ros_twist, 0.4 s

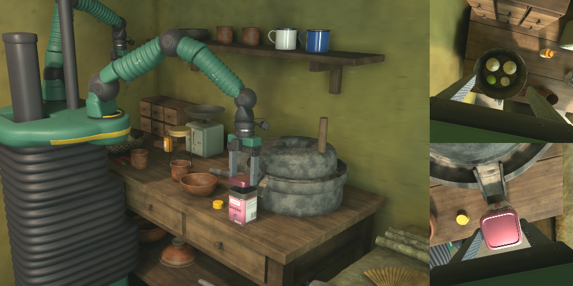R 272 -694 927, -7 -6 -100, 0 -100 6, 81. L 421 277 1125, 0 0 -100, 0 -100 0, 110. Base. Camera -730 -1642 1471, 65 70 -29, 74 -68 0

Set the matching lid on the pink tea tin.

right_twist: {linear: {x: -0.003, y: -0.004, z: -0.035}, angular: {x: 0.00, y: 0.00, z: 0.00}}
right_gripper: {position: 0.071}
left_twist: {linear: {x: 0.000, y: 0.001, z: 0.000}, angular: {x: 0.00, y: 0.00, z: 0.00}}
left_gripper: {position: 0.110}
cmd_vel: {linear: {x: 0.000, y: 0.000}, angular: {z: 0.000}}
